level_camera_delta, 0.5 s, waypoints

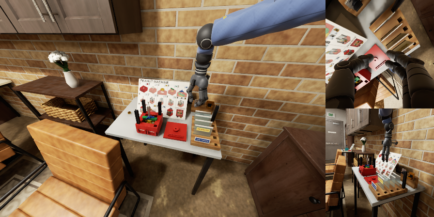R 199 381 575, -1 100 -1, 52 -1 -85, 32, tips 0 -28 177, 15 27 178, -15 26 178. Base. Head 4 37. Camera 586, -1 60 80, 100 1 0

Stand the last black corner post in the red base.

R678521544502502499499t500501500i500500500m500500500 B500500500
